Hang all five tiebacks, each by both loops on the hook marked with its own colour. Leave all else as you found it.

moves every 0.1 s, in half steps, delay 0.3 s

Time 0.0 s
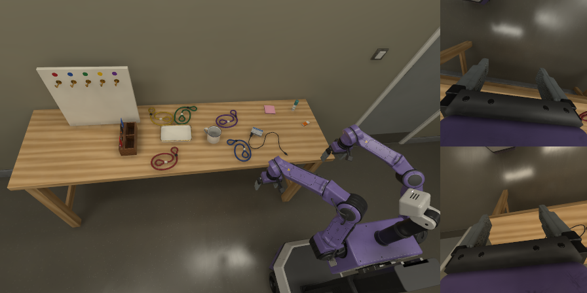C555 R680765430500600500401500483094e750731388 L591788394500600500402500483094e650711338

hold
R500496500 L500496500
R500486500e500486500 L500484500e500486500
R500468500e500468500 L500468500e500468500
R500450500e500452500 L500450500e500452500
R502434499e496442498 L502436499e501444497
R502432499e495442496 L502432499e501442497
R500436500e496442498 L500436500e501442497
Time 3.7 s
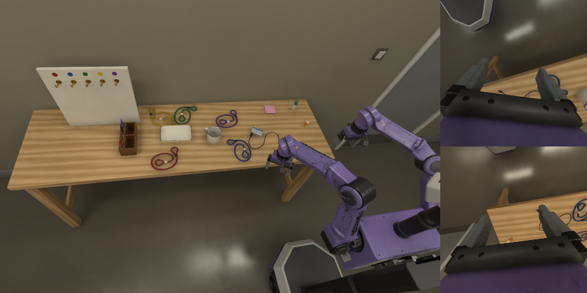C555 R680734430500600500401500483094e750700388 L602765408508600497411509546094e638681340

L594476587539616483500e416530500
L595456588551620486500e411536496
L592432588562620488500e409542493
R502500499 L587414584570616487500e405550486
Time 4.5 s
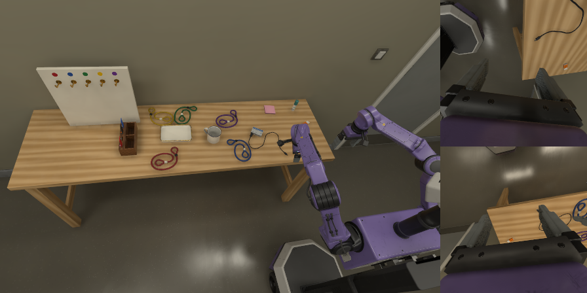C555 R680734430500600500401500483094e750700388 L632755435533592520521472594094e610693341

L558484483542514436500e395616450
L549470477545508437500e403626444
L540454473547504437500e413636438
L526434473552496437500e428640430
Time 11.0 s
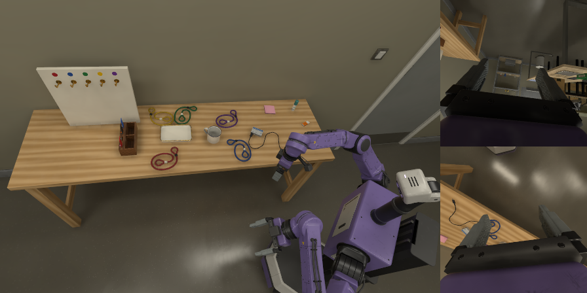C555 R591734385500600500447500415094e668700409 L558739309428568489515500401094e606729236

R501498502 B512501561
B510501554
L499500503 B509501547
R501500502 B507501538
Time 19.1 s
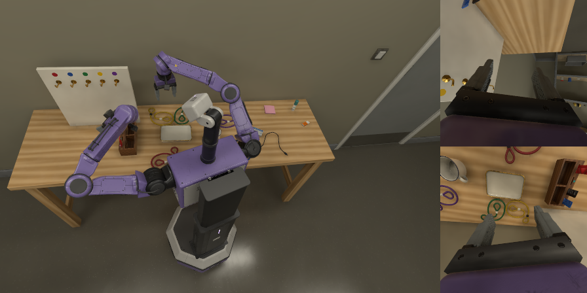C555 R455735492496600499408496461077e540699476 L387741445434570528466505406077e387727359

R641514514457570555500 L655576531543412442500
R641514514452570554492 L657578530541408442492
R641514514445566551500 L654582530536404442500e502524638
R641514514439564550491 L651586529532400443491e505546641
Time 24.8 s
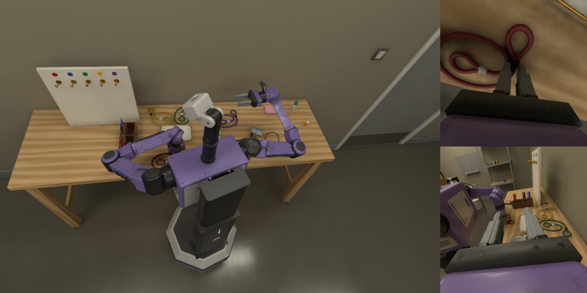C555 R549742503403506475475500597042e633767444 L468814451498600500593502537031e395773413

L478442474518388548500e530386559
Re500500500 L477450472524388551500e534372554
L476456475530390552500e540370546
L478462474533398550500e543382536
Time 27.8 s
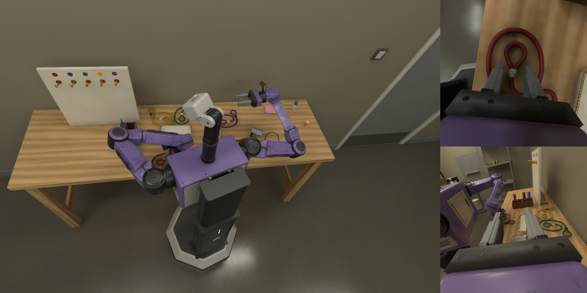C555 R549742503403506475475500597042e633767444 L453815442448585491484500599039e403747428

L500516500
L500500500
hold
hold
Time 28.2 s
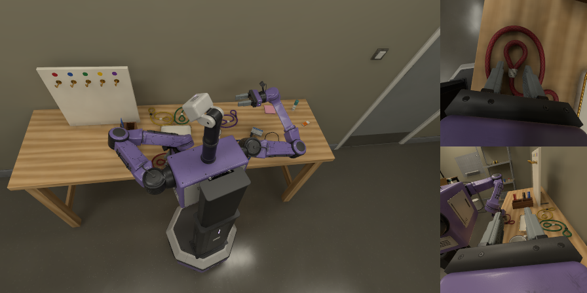C555 R549742503403506475475500597042e633767444 L453816442447585491484500599039e403747429

hold
hold
hold
L500500500500500500461
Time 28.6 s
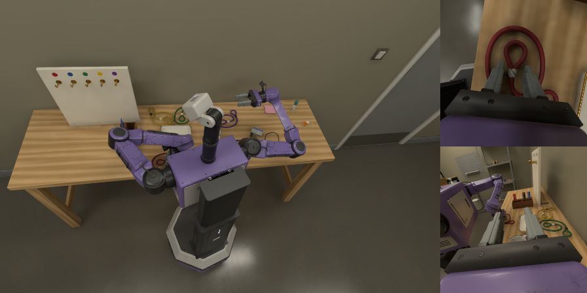C555 R549742503403506475475500597042e633767444 L453816442447585491484500599039e403747429

hold
L499500498
hold
hold
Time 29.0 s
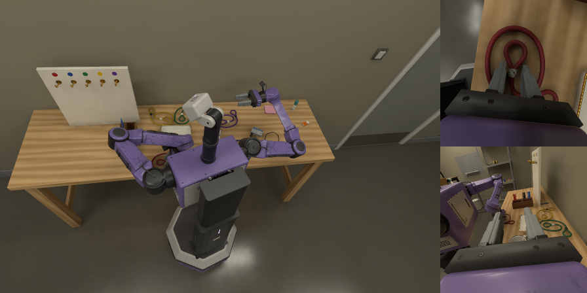C555 R549742503403506475475500597042e633767444 L453816442448585491484500599017e403748429

hold
L500482500
L500458500502502499500
L498416501503506498500
L497380502505510497500
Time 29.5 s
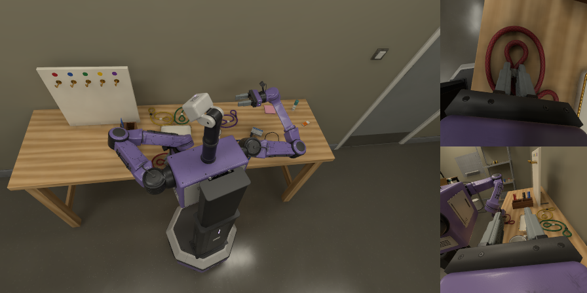C555 R549742503403506475475500597042e633767444 L453816442447585491484500599016e403747428

L495352503506514498500
L495336503506516498500
L492328503508520497500
L492326503508520497500e494376418
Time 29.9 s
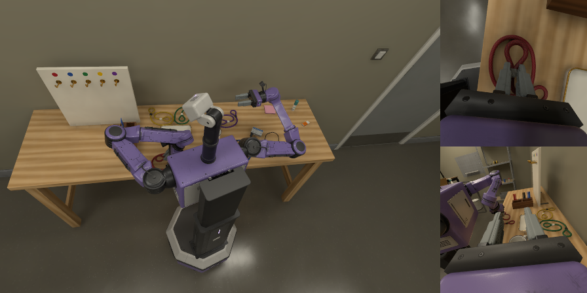C555 R549742503403506475475500597042e633767444 L453800442449586496488498599016e401737425

L489324502509522496500
L489324502512524497500
L491324504514526496500
L489324505515528497500
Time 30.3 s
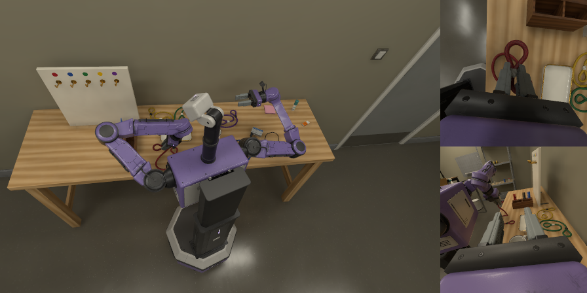C555 R549742503403506475475500597042e633767444 L452773443450587505499493600016e399719413

L484324506515528497500e512428384
L477324505516530499500e515438382
L466326503518532498500e512454384
L453332502519534499500e506474393
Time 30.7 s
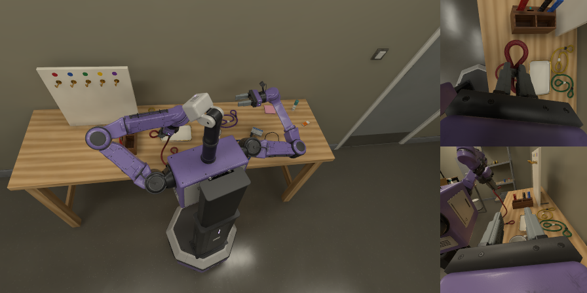C555 R549742503403506475475500597042e633767444 L450749443454587517511487598016e399708401

L432340502518534502500e496494407
L412354501516536506500
L387370500516534509500
L369388498515534512500
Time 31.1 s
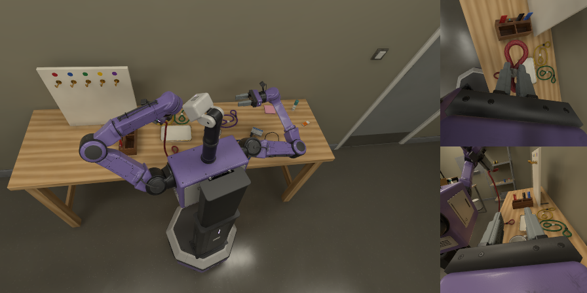C555 R549742503403506475475500597042e633767444 L445722444459585532528478593016e401700383

L352408495512532514500
L340428493510530515500e467554450
L331450492508528516500e463562462
L325466493507524517500e462566472
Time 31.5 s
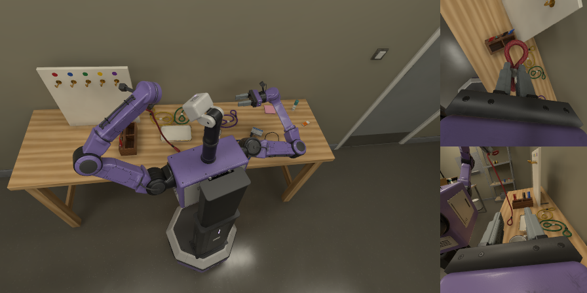C555 R549742503403506475475500597042e633767444 L425700444464580548548472583016e398704367

L323480493505522518500e465566476
L323488493505522518500e467566483
L323496493505520518500e471564486
L321502494506520520500
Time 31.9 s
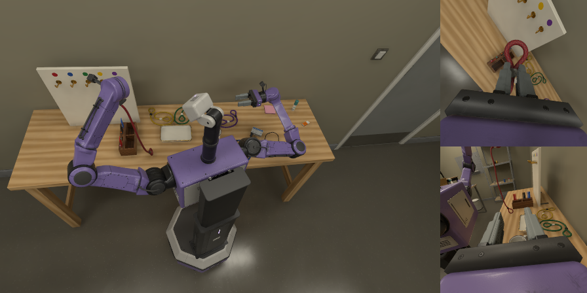C555 R549742503403506475475500597042e633767444 L399693443466575556562473574016e392714362

L320510497508520523500
L322518500510520527500
L331536506518520534500
L344554517524518539500
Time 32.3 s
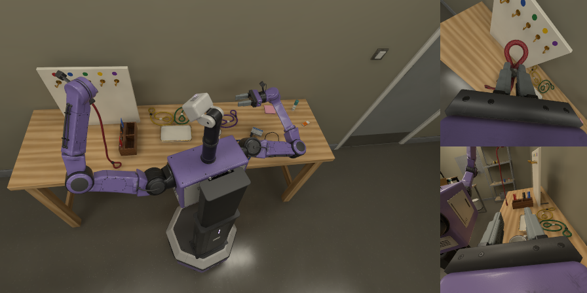C555 R549742503403506475475500597042e633767444 L375693442466571562572477566016e389721360

L367576538529514543500
L389592561533512543500
L409598587531510539500
L419596609527510533500
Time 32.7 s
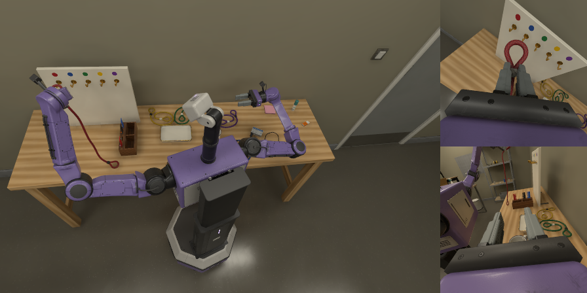C555 R549742503403506475475500597042e633767444 L349698444462559572582485556016e386731357

L422588621522508526500
L425580626518506519500
L430570619513504516500
L438558606508504512500
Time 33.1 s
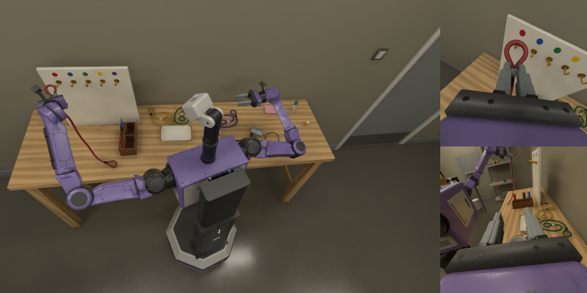C555 R549742503403506475475500597042e633767444 L334712457456538581587495549016e385743352

L453544581506502508500
L468530557504502507500
L482518531
L493508514
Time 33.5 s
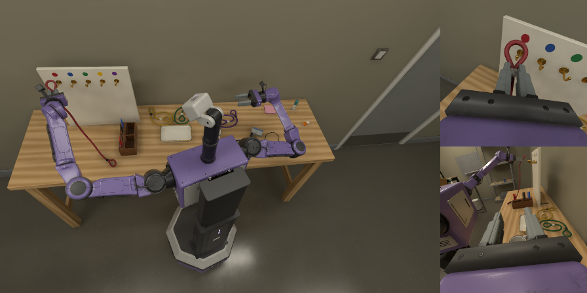C555 R549742503403506475475500597042e633767444 L323723475456529585589499546016e383740359

hold
hold
hold
hold
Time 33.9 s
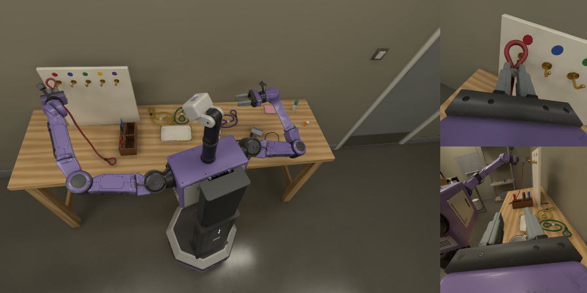C555 R549742503403506475475500597042e633767444 L320726480456527585589500546016e383738364

hold
L500500500
hold
hold
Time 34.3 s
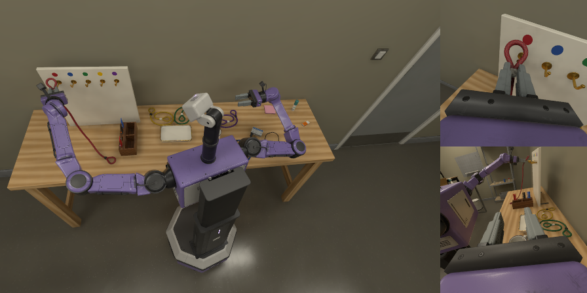C555 R549742503403506475475500597042e633767444 L320726481456527585589500546016e383738364

hold
hold
hold
hold
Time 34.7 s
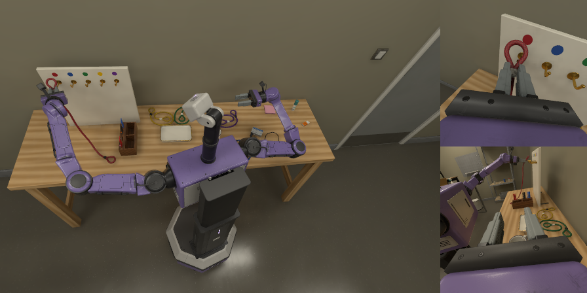C555 R549742503403506475475500597042e633767444 L320726481456527585589500546016e383738364

hold
hold
hold
hold
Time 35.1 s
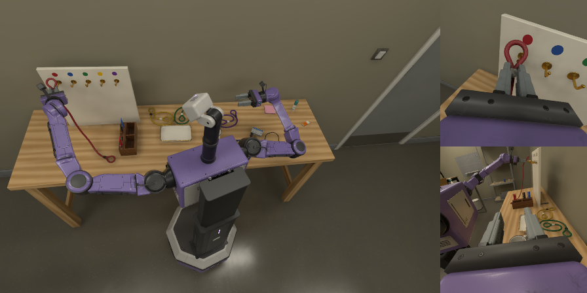C555 R549742503403506475475500597042e633767444 L320726481456527585589500546016e383738364

hold
L502506503
L503512508
L506522516
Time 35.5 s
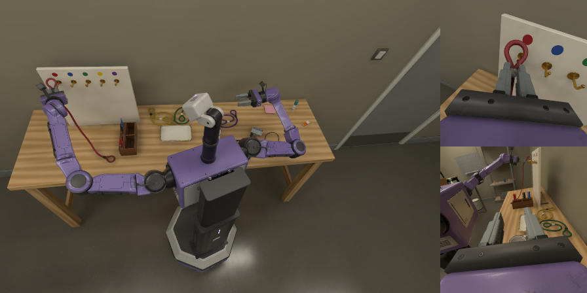C555 R549742503403506475475500597042e633767444 L320726481456527585589500546016e383738364

L506528520
L504534524
L501538523
L501538523
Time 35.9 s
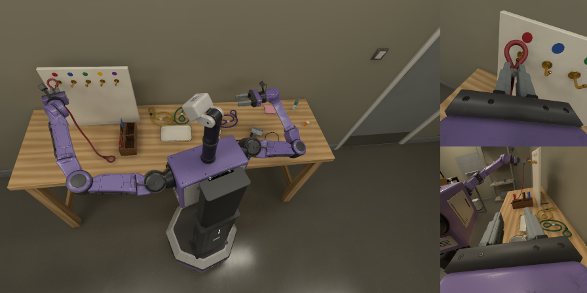C555 R549742503403506475475500597042e633767444 L320728482456527585589500546016e383739364

L501536523
L502530521
L501526516
L502516511
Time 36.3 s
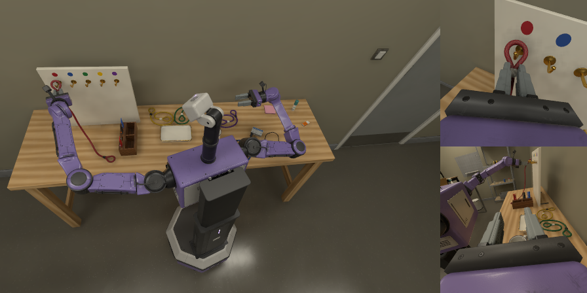C555 R549742503403506475475500597042e633767444 L321734486456527585589500546016e382739366

hold
L501504502
hold
hold
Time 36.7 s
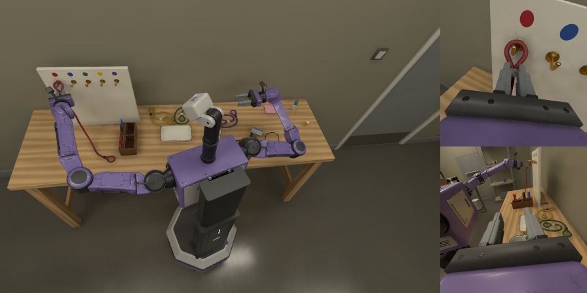C555 R549742503403506475475500597042e633767444 L321737488456527586589500546016e382739368

L501504502499500498516
hold
hold
hold
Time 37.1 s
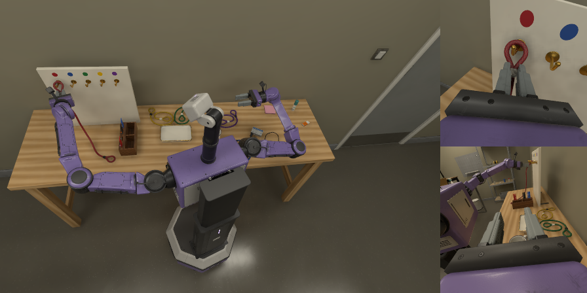C555 R549742503403506475475500597042e633767444 L321737488455526586589500546021e382739368

L502498496498502501511
L509496482497502502500
L520498461492504506500
L541504425478506517500
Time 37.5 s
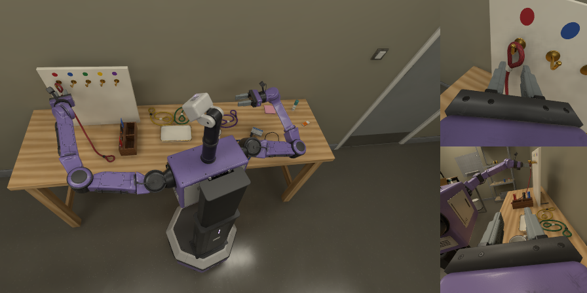C555 R549742503403506475475500597042e633767444 L321738489456527585589499546042e382739368

L564512398462514530500
L584526384443524548500
L595540387426534559500
L600556400413546567500
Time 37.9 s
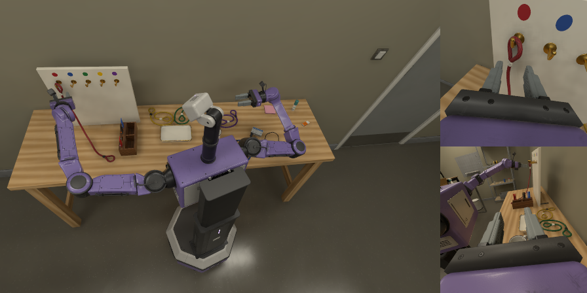C555 R549742503403506475475500597042e633767444 L326738479456532584590510543043e383742359

L600566415403556571500
L597574426401566571500
L596578434398574567500
L594582440399582562500
